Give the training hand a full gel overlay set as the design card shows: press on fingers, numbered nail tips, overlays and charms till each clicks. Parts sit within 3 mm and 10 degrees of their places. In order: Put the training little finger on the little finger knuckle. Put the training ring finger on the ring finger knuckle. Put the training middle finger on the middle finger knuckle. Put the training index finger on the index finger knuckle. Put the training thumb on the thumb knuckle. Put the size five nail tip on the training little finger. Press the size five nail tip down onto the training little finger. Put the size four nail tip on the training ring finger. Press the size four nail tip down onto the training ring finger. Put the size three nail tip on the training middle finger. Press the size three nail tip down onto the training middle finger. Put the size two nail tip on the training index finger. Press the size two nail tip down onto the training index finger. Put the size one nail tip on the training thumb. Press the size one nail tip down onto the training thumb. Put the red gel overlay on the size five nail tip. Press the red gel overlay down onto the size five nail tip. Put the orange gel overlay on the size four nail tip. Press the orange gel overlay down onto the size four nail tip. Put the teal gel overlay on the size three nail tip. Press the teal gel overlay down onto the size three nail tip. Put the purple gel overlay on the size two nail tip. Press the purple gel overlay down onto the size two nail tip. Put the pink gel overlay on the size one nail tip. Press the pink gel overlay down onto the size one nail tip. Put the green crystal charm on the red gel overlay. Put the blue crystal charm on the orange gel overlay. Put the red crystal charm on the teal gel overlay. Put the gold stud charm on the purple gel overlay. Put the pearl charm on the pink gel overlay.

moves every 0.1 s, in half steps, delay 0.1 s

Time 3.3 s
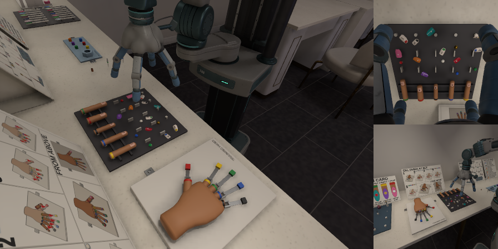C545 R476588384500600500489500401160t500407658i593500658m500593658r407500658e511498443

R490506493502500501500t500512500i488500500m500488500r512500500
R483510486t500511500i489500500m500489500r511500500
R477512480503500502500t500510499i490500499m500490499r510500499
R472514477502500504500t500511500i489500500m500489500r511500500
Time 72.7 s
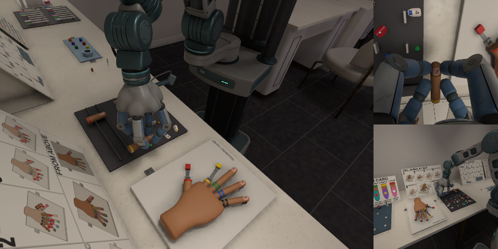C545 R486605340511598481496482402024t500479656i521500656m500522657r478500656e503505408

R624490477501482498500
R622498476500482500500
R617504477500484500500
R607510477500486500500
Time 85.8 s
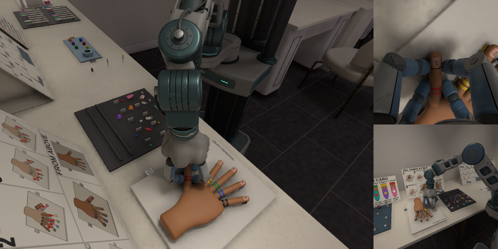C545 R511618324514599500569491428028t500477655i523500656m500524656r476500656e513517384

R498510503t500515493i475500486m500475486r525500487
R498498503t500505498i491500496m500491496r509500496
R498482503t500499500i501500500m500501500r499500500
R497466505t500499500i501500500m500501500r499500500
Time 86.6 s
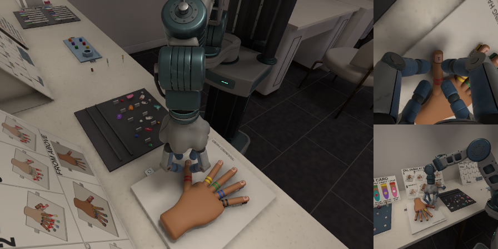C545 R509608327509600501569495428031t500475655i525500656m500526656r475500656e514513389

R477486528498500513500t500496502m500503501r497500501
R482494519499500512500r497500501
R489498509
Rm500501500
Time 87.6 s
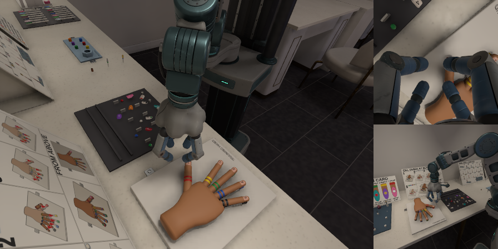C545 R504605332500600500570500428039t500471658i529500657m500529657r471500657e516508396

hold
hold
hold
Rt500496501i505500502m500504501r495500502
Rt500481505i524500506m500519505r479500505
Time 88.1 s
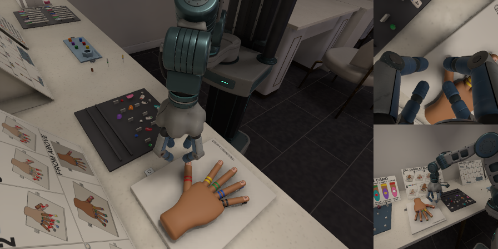C545 R504605332500600500570500428039t500471658i529500657m500529657r471500657e516508396

Rt500459505i554500503m500542505r436500499
Rt500446500i579500486m500553501r425500489
Rt500458496i564500482m500547496r434500481
Rt500474494i539500483
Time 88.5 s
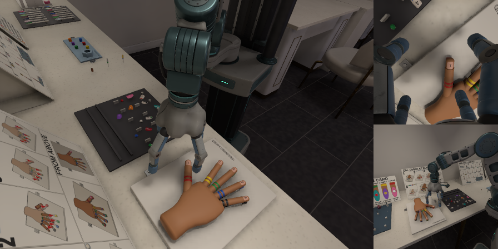C545 R504605332500600500570500428131t500423662i591500658m500573663r408500657e516508396

Ri518500489m500514496r482500489
Ri510500492r490500492
Ri509500492r492500493
R497500505t500512500m500489499r494500495
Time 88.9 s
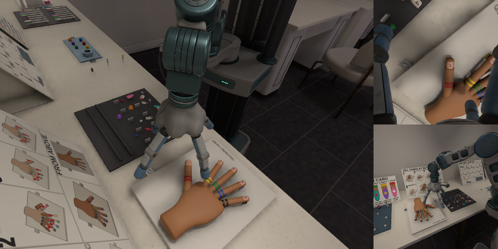C545 R504605332500600500570500428160t500406657i619500643m500593658r381500642e516508396

R493500514500496500500
R487500527499492502500t500511499i502500499m500489499
R483500537499490502500t500510499m500489499
R479500546499488502500t500512500m500488500
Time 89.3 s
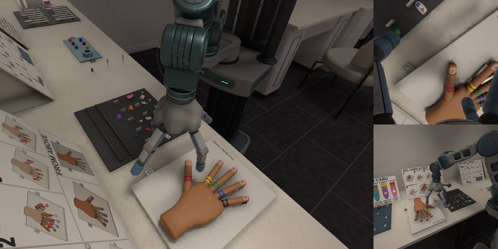C545 R502605336499600499572500431143t500420657i624500638m500581657r376500638e515507398

R474500553499486502500t500513500m500488500
R471500562499484502500t500513500m500487500
R468500570497482501500t500512500m500488500
R466502576497482501500t500512500m500488500
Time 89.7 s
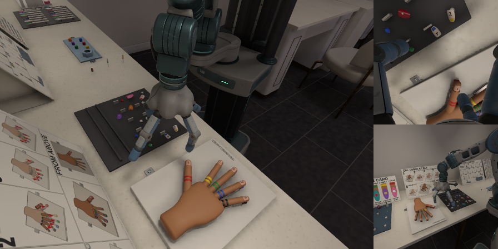C545 R497605347498600498579500439112t500436657i624500638m500567657r376500638e513504408

R463502577499482502500t500512500m500488500
R463502577499480502500t500512500m500488500
R463502577499480502500t500512500m500488500
R462504578499480502500t500512500m500488500
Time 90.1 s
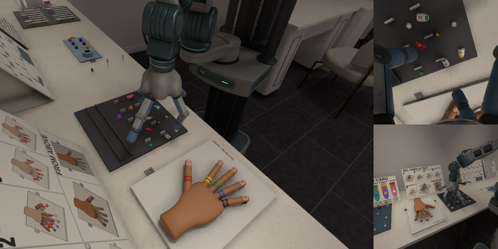C545 R489605363498600495587500451083t500451657i624500638m500553657r376500638e510500421

R463504577496480502500t500512500m500488500
R464504575497480501500t500512500m500488500
R466504573497482501500t500512500m500488500
R469506568499484502500t500512500m500488500
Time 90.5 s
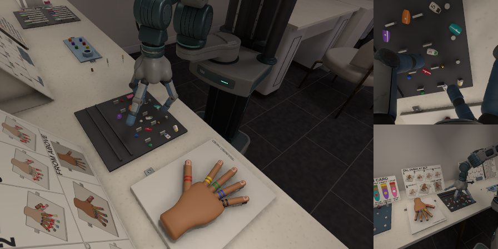C545 R481606379498600493593500464054t500466658i624500638m500539657r376500638e508498435

R469508564499484502500t500512500m500488500
R472508556499486502500t500512500m500488500
R477508549498488499500t500505500m500488500e486500536
R482508541500490500500t500506500m500489500e482500534
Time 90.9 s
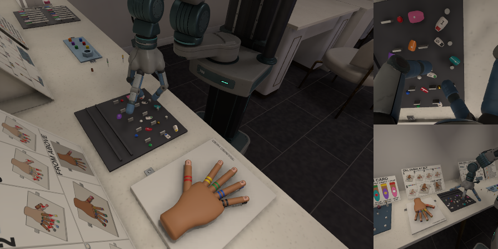C545 R475608392497600491597500475025t500480658i624500638m500525658r376500638e506498445

R484510535500492500500t500507497i499500501m500491496r501500501e482500527
R489510524500494500500t500503500i500500499m500496500r500500499e485500519
R492510516500496500500t500505497i499500501m500491496r502500502e488500511
R494508508t500498501i501500499m500500501r499500499
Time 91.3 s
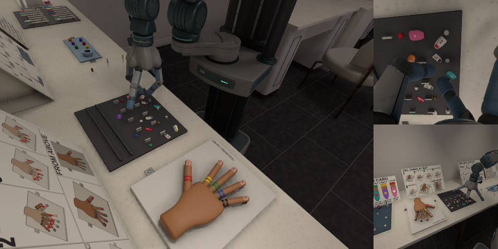C545 R473610398498600490598500481010t500486657i623500638m500515656r377500638e503498451

R498504503t500504499i499500501m500495498r501500501
Rt500497502i500500499m500504502r499500499
hold
Ri501500499
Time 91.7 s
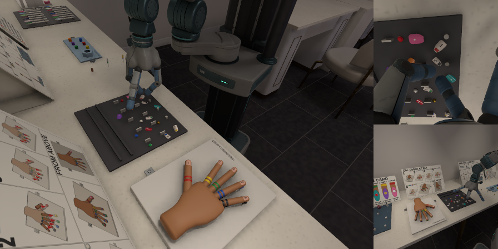C545 R472611399498599490598500481007t500486657i623500639m500513656r377500639e502498452

R500504500
R500518500i499500501
R500534500i500500501e478506483
R501538498e473508482
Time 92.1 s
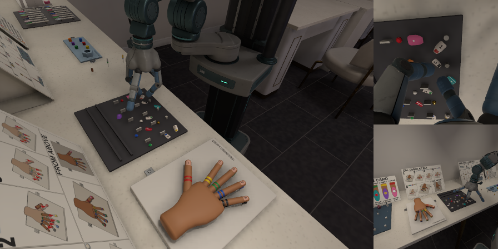C545 R472613399498600490598500481012t500484657i624500638m500516657r376500638e501498450

R500532500e478508486
R498522499497500501500e487506491
R500514500e491504496
Re496502499
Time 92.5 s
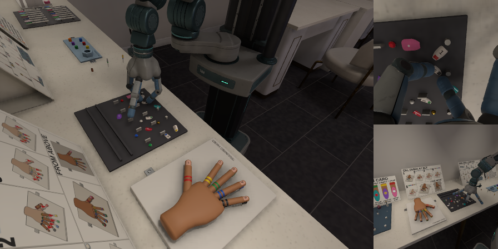C545 R472619399498599490598500481012t500484658i624500638m500516657r376500638e497500447

hold
hold
Rt500505500m500496500
hold
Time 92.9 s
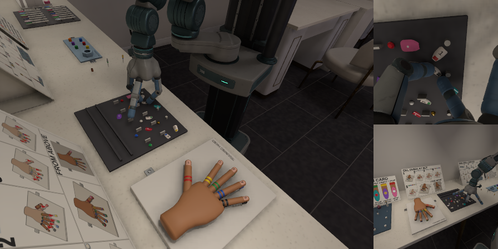C545 R472620399498599489598500481012t500484658i624500638m500516657r376500638e496500447

Rt500505500m500496500
Rt500505500m500496500
Rt500505500m500496500
Rt500504500m500496500
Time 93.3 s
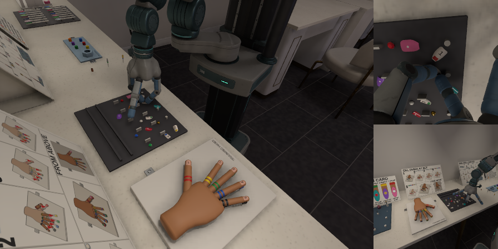C545 R472620399498599489598500481001t500491658i624500638m500511657r376500638e496500447

Rt500502499m500498499
Rt500503498i498500502m500496498r504500503
R501492498i497500503m500496497r506500505
R502472497i496500504r506500505
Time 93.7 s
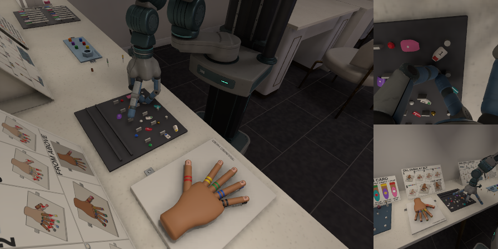C545 R472620399498599490598500481001t500492658i623500639m500511658r378500640e496500447

R513456484500498500500
R533450462500494500500i497500502r504500503
R552454436500490500500
R567462417501488498500i498500501r503500503
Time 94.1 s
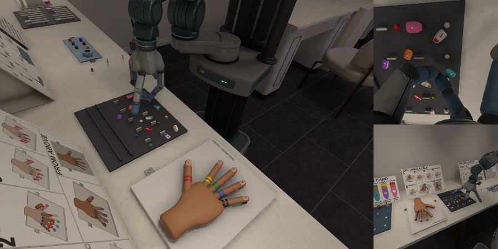C545 R477611394498599489599500484001t500492658i619500643m500512658r383500644e500499450

R576472409501488498500i496500503
R582480403500488500500
R583484401500486500500r499500499
R582486403500486500500r497500497
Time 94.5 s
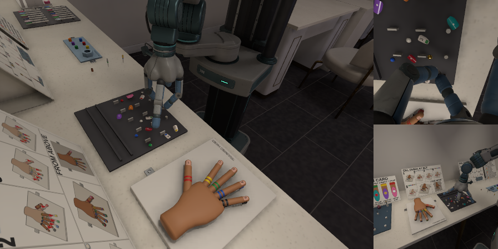C545 R493605374499599490600500492001t500492658i615500645m500512658r385500646e504499441

R580490402500486500500
R583492401498486499500
R583496401498488499500
R582498403498488499500
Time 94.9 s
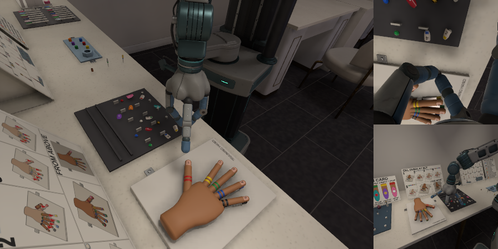C545 R510603354500600490600500503001t500492658i615500646m500512658r382500644e509501425

R582500403499486502500
R583502401497486501500
R581504405498486499500
R576506409498488499500
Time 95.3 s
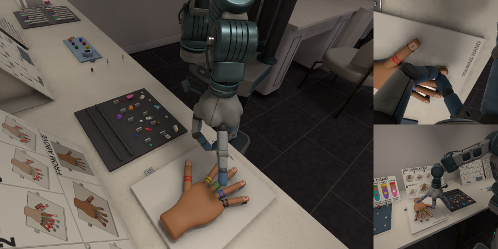C545 R527603333501600490599500512001t500492658i615500646m500512658r382500644e518506406

R570510417497490501500
R564512425497490501500
R553514435497490501500
R545518443498492499500
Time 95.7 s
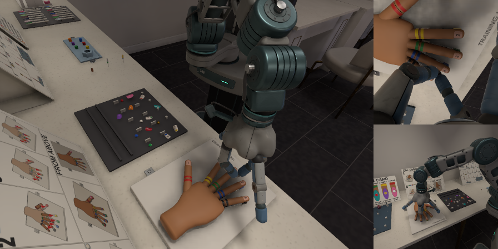C545 R541605316502600490598500520001t500492658i615500646m500512658r382500644e528513390

R534524460498494499500
R520530477
R508530491
R502524497e498514496
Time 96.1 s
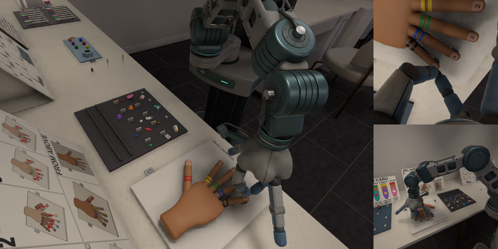C545 R547611309503599490597500524001t500492658i615500646m500512658r382500644e533519382

R500516500
hold
hold
hold
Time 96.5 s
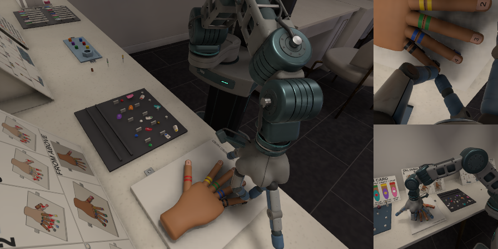C545 R547613309503599490597500523000t500492658i615500646m500511657r382500644e533521381

R500500500t500502498m500497498r499500499
Rt500498499i504500497m500500499r497500497
Rt500494500i508500494m500503500r495500495
Rt500493500i509500493m500505500r495500495
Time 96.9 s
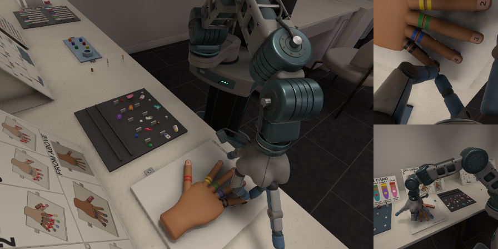C545 R547613309503599490597500523001t500491657i616500645m500511657r381500642e533521381

Rm500505501
Rm500504500
R500498500r499500499
R500494500m500502500
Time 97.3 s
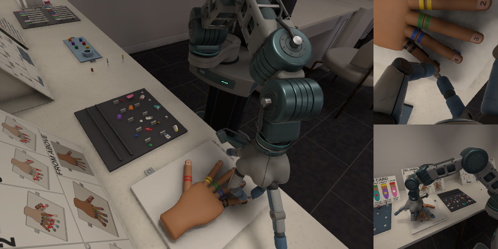C545 R548613309503599490597500523012t500485657i624500639m500516657r377500638e533521381

R506492502506500502500
R516494501517500504500
R522500500520500506500m500500501
R513504499
